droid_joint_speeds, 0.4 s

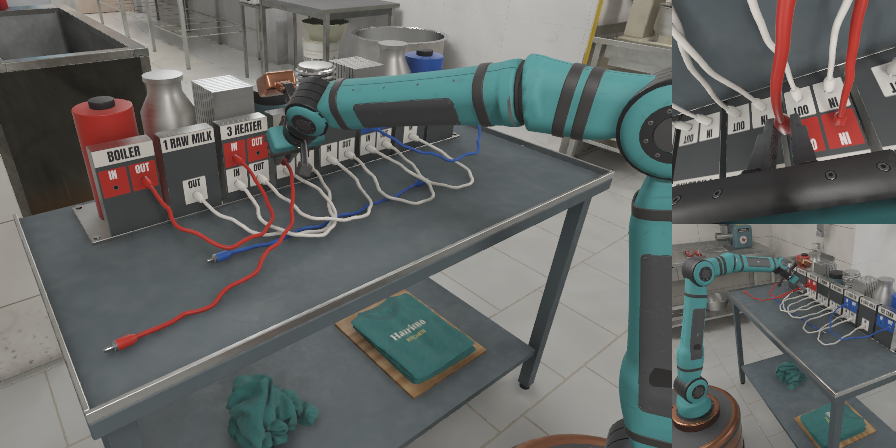R joints -43 9 94 -31 40 45, 712 514 133, 68 18 -72, -27 96 -1, 16. Camera -303 640 568, 84 -21 -51, -23 -97 2

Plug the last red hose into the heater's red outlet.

[0.05, 0.13, -0.13, 0.19, -0.07, -0.31, 1.00]
